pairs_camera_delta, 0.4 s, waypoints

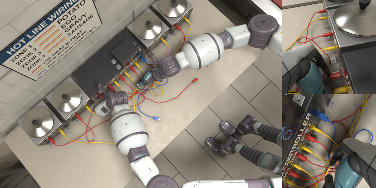R -13 -42 1198, -74 56 37, 30 -22 93, 14, tips 24 34 133, 26 83 135, 9 54 93. L -205 39 1238, -4 -31 95, 60 -77 -22, 0, tips 24 -42 133, 27 -71 135, 9 -54 88. Base. Camera 1260, -2 -17 -98

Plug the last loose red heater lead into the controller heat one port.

R: position x=-1 y=+0 z=+0 rotation rx=+0.4 ry=-0.2 rz=+0.3 grip=+1 thumb thumb_x=+0 thumb_y=+0 thumb_z=+0 index index_x=+0 index_y=+1 index_z=+0 middle middle_x=+0 middle_y=+0 middle_z=+0 | L: position x=+4 y=+4 z=-3 rotation rx=-0.1 ry=-0.1 rz=-0.5 thumb thumb_x=+1 thumb_y=-11 thumb_z=-4 index index_x=+2 index_y=+9 index_z=-4 middle middle_x=+0 middle_y=+0 middle_z=-8 | base forward=-1 left=+1 turn_left=+0.0
